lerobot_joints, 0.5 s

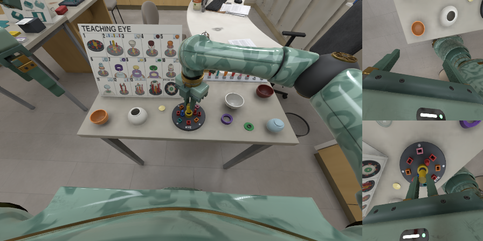R joints 93 16 -88 95 119 -109 155, 472 -19 91, 0 1 -100, -65 -76 -1, 18. L joints 136 76 -102 120 158 -133 70, 382 361 269, 0 0 -100, -41 -91 0, 110. Torso joints 278. Base. Camera 159 3 478, 52 2 -86, 4 -100 0
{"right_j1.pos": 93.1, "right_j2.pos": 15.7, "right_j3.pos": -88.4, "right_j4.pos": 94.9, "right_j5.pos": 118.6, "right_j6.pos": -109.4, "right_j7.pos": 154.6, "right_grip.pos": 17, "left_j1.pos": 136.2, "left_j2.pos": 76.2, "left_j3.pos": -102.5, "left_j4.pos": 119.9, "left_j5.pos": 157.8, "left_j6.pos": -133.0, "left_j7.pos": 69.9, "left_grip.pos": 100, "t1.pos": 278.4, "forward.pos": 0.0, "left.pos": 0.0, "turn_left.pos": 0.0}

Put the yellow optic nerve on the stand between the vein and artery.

{"right_j1.pos": 90.9, "right_j2.pos": 15.4, "right_j3.pos": -89.2, "right_j4.pos": 94.0, "right_j5.pos": 115.8, "right_j6.pos": -108.3, "right_j7.pos": 153.5, "right_grip.pos": 0, "left_j1.pos": 136.1, "left_j2.pos": 76.1, "left_j3.pos": -102.5, "left_j4.pos": 119.9, "left_j5.pos": 157.8, "left_j6.pos": -133.0, "left_j7.pos": 69.9, "left_grip.pos": 100, "t1.pos": 278.3, "forward.pos": 0.0, "left.pos": 0.2, "turn_left.pos": 0.0}
